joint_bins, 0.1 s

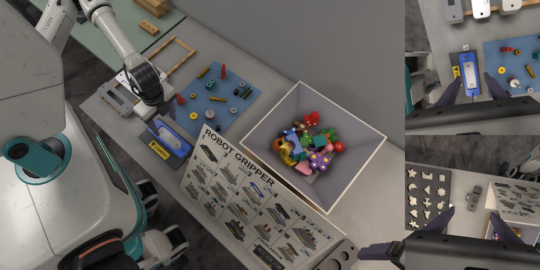R joints 129 56 -127 59 -71 98 -16, 494 -524 285, -1 0 -100, -23 97 1, 107. L joints 108 39 -116 131 -89 70 11, 320 140 98, 0 0 -100, 97 23 -1, 70. Torso joints 365. Base. Camera 235 -312 900, 19 38 -90, 83 -56 -7

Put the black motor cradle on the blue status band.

115 134 137 134 121 121 132 213 128 128 128 128 128 128 128 139 128 128 128 128
